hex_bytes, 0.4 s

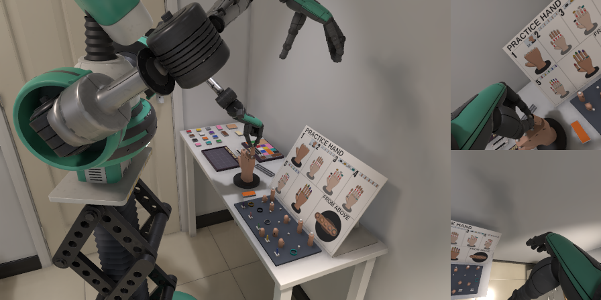R 195 161 777, 0 100 0, 100 0 -5, 96, tips 15 -12 123, 21 106 124, 4 106 125, -13 107 122, -28 104 102. L 116 589 1164, 2 100 0, -95 2 -30, 0, tips 15 -36 124, 16 -55 125, 6 -45 63, -10 -42 56, -22 -41 51. Base. Camera 792, 1 47 88, 100 -1 0

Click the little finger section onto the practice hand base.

8008008008008008000008008008008008008008008008008008008008008008007B9815803800800800FF4800800800800800800800800800800800800800800800800800800
